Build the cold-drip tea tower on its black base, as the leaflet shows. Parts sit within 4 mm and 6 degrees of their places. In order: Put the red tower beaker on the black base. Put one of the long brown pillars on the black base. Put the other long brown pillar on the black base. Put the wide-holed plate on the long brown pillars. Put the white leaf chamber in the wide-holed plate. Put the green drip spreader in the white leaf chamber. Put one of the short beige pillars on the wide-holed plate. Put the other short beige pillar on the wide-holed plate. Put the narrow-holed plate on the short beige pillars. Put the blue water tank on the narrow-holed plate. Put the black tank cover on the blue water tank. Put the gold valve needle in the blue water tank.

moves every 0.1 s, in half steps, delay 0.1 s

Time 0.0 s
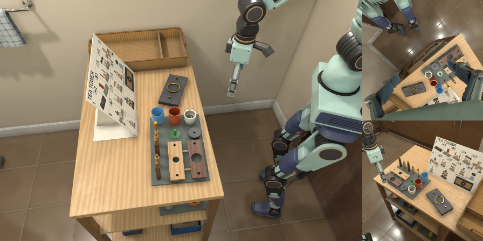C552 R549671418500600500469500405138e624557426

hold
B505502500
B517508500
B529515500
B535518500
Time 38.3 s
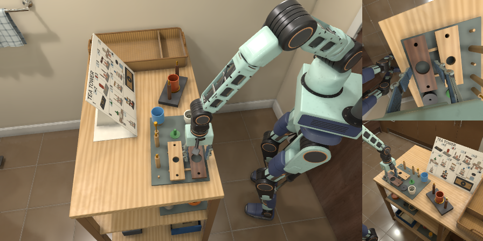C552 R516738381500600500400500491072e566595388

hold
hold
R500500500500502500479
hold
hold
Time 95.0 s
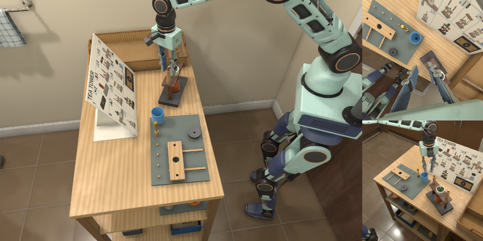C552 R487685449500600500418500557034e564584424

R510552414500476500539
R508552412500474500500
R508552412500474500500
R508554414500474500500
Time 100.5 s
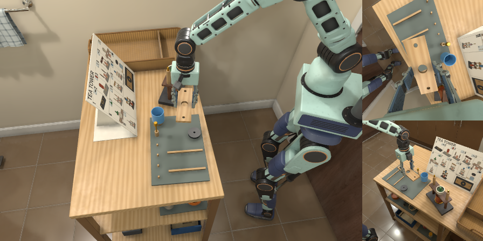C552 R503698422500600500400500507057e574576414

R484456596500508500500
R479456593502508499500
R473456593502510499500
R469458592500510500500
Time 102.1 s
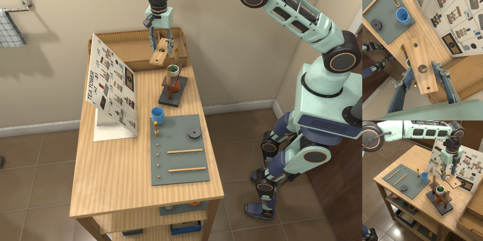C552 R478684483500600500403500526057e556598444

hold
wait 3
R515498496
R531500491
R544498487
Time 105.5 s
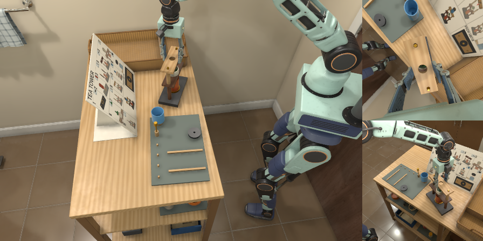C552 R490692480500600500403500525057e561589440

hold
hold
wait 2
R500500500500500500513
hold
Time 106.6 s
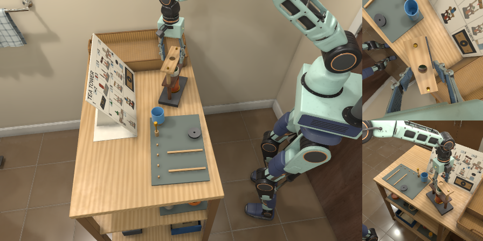C552 R490692480500600500403500525070e561589440

R499468496
R494464479
R488470458
R477482429
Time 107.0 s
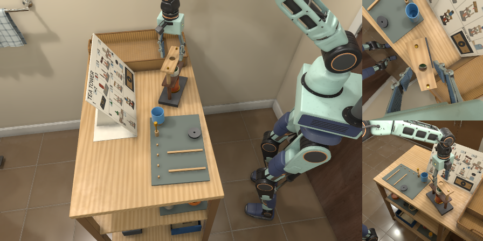C552 R489687478500600500403500525070e563587439

R472496410500500500506
R469508401
R469514399
R470522403
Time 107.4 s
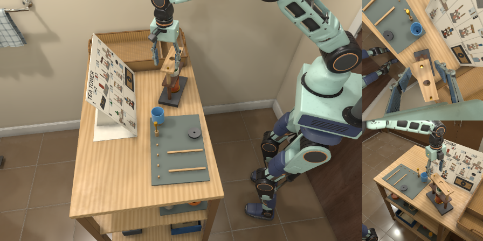C552 R484685460500600500403500525076e562587431

R471530406
R475544420
R478556431
R482568447
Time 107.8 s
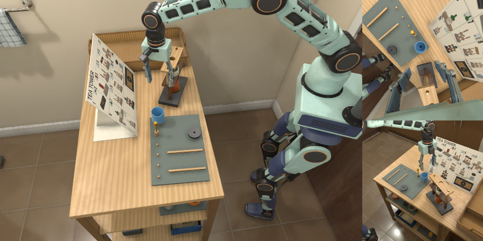C552 R478692440500600500403500526076e558592422

R486574458
R490576472
R496568487
R498550494
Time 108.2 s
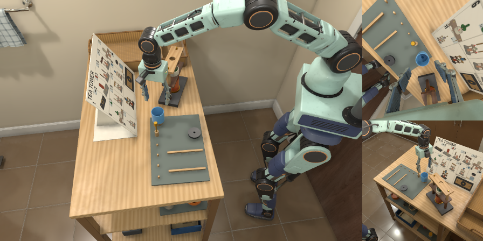C552 R474708430501600500403501526076e553601417

R499532498
R500518500
R500508500
hold
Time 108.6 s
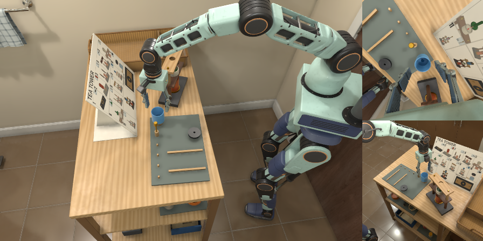C552 R474716429500600500403500526076e551605417

R500500500
hold
hold
R500512500
R499526498
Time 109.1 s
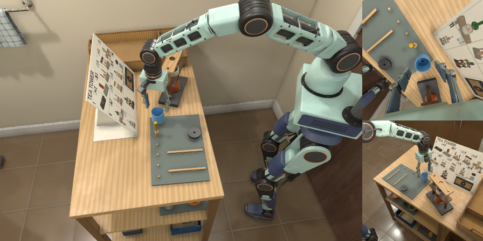C552 R474716429500600500403500526076e551605417

R499538498
R498540501
R501534502
R500524500
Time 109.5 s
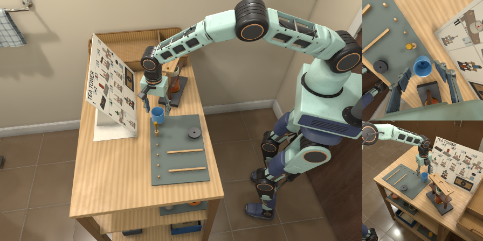C552 R474724429500600500403500525076e549609417

R500512500
hold
hold
R500500500500500500473
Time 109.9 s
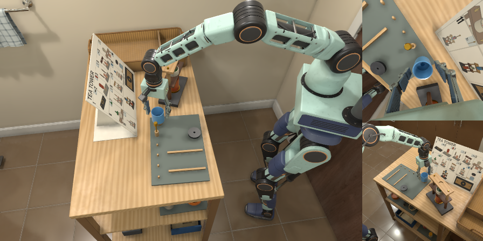C552 R474727429500600500403500526076e548611417

hold
hold
hold
hold
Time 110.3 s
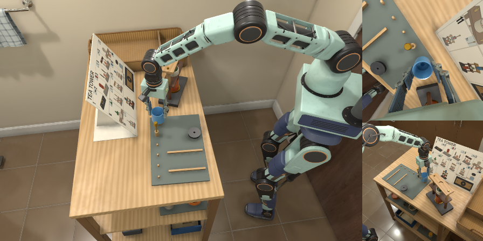C552 R474727429500600500403500526055e548611417

hold
R500500500500500500493
R500500500500500500504
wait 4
R500484500
R500464500
R502438499
R502416501
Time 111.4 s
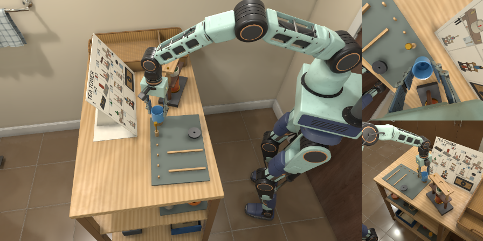C552 R474723429500600500403500526055e549609417

R506402505
R509400510
R515404515
R520408519
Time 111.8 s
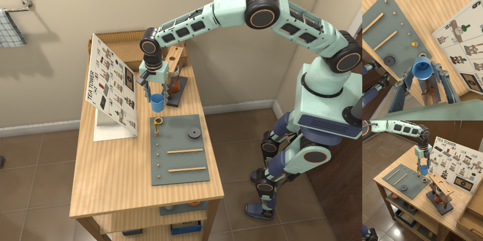C552 R475704430500600500403500525055e555597417

R527414528
R531420535
R534430544
R536438554
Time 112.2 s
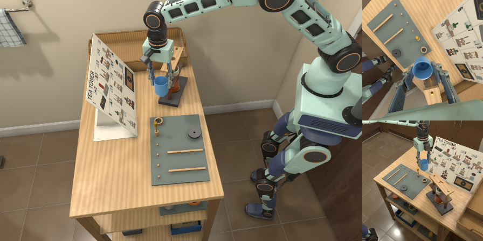C552 R481684436500600500403500525055e563586420

R536452560
R535462569
R530474581
R522478591
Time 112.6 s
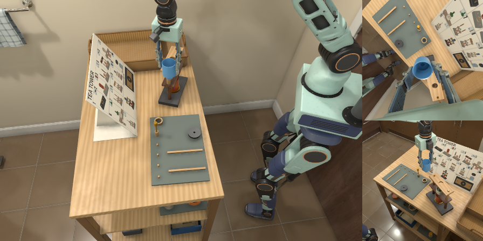C552 R489673449500600500403500525055e570578425

R512486599
R503492595
R496502580
R492508565
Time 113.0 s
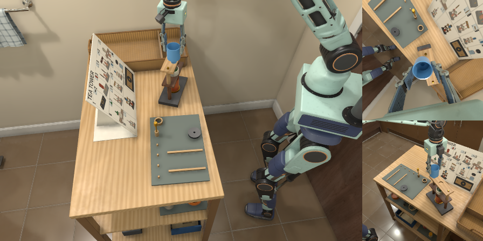C552 R492670470500600499403500525055e569579434

R493514542
R493516521
R498510507
hold
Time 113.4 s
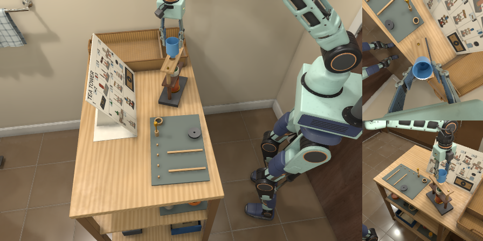C552 R490672480500600499403500525055e566583440

R500500500
hold
hold
hold
hold
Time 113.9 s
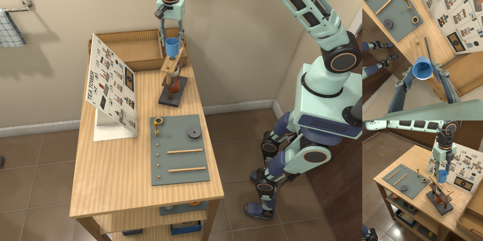C552 R490673480500600500403500525055e566584440

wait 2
R499502498
R499506498
R499508498
R499506498
R500506500
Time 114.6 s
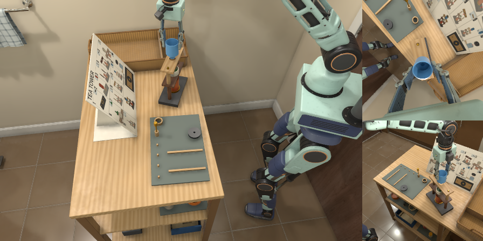C552 R490674480500600500403500525055e566584440

R500508500
R500510500
R500510500
R500510500
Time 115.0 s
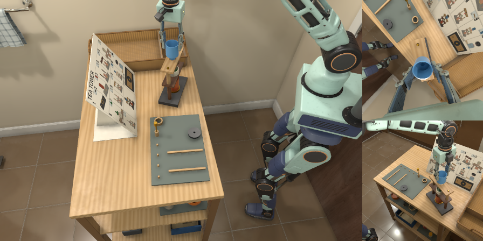C552 R490676480500600500403500525055e565584440

R500510500
R500510500
R500510500
R500512500
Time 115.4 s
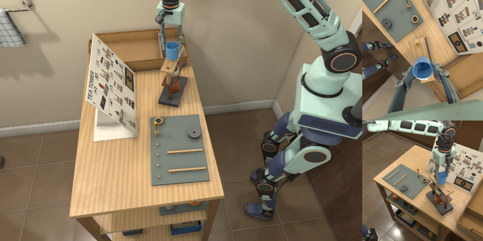C552 R490678479500600500403500525055e565585440

R500512500
R500510500
R500508500
R500506500
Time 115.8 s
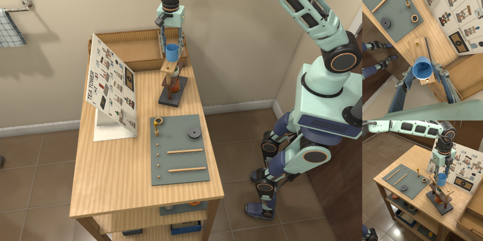C552 R490680479500600500403500525055e564586440

R500506500
R500504500
R500500500
hold
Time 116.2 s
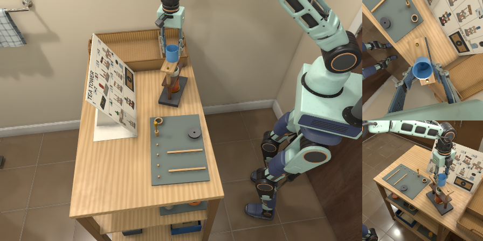C552 R490681479500600500403500525055e564586440

hold
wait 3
R500500500500500500513
hold
hold
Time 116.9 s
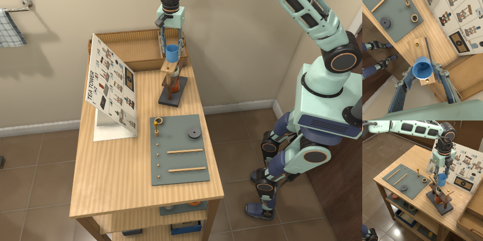C552 R490681479500600500403500525058e564586440

hold
hold
hold
R500484500
R500466500
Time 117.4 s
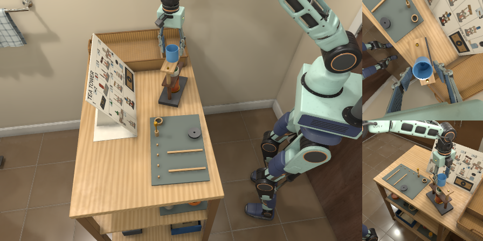C552 R490681479500600500403500525068e564586440

R501446498
R503436495
R507444481
R511464468
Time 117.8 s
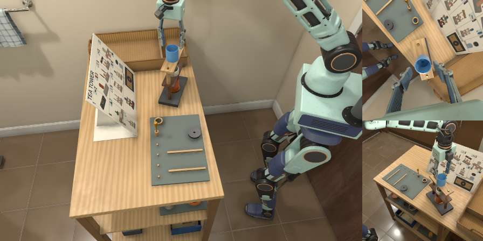C552 R490671479500600500403500525068e567583439

R518492453
R519516444500500500508
R523538435
R525554428
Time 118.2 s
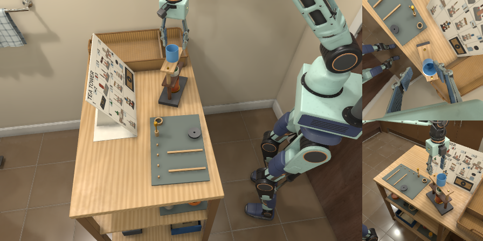C552 R494668470500600500403500525071e572577434

R526566426
R525568428
R524570431
R524572431
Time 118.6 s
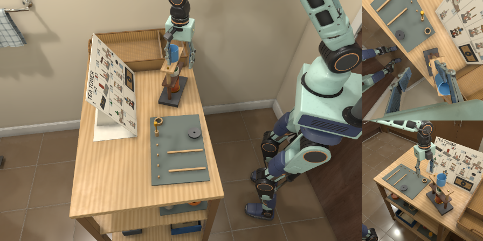C552 R499681454500600500403500525076e574574426

R524572433
R524572433
R524570433
R524572431
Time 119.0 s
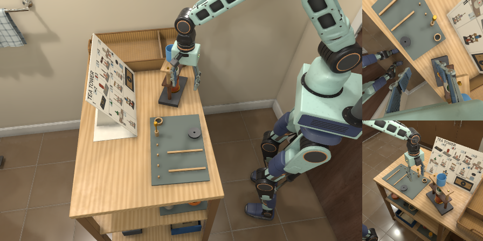C552 R505697439500600500403500525076e573575420

R524572433
R523574435
R521572438
R521572442
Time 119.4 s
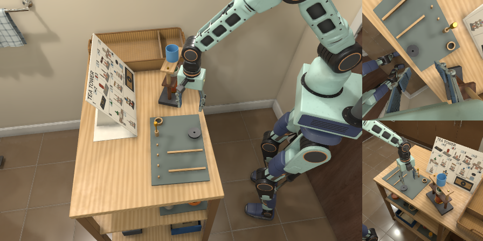C552 R510713424500600500403500526076e570579413

R519566451
R512554463
R508542479
R504528491
